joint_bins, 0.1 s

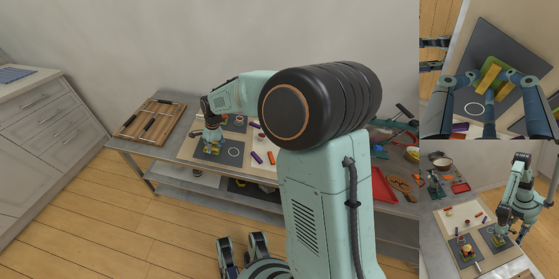R joints -15 22 95 -3 53 39, 479 128 38, -1 0 -100, 92 -38 -1, 35, tips 0 -26 147, 21 14 146, -21 13 146. Torso joints 153. Base. Camera 60 199 581, 66 -9 -75, -14 -99 0

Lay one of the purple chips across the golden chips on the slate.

128 128 128 128 128 128 67 128 128 128 128 128 128 128 128 128 128 128 128 128
